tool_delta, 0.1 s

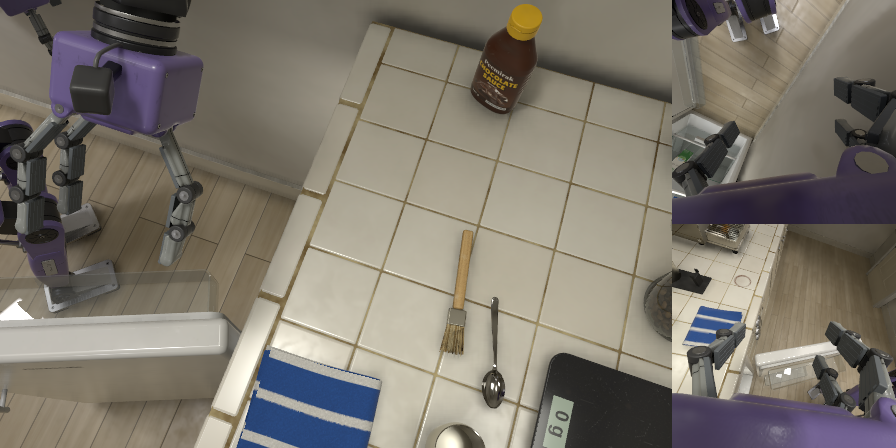R -209 469 173, -27 65 -71, -94 -4 33, 105. L -587 920 764, 0 100 0, -43 0 90, 128. Camera 1636, -2 93 35, 100 2 0

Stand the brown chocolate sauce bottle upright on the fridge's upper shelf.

R501492491504513487500 L500500500
